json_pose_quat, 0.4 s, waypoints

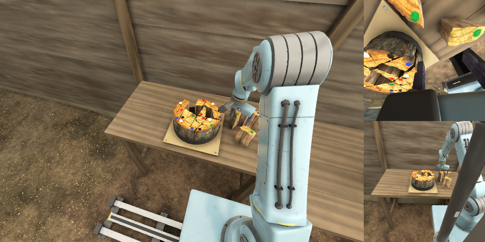R 541 103 173, -5 2 -100, -48 -88 0, 70. Base. Camera 13 205 733, 59 17 -79, 27 -96 0
{"arm": {"position": [0.541, 0.103, 0.173], "rotation": [0.005, -0.969, 0.247, 0.025], "gripper": 0.070}, "base": [0.000, 0.000, 0.000]}

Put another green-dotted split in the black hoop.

{"arm": {"position": [0.535, 0.043, 0.162], "rotation": [-0.001, -0.898, 0.440, -0.002]}}
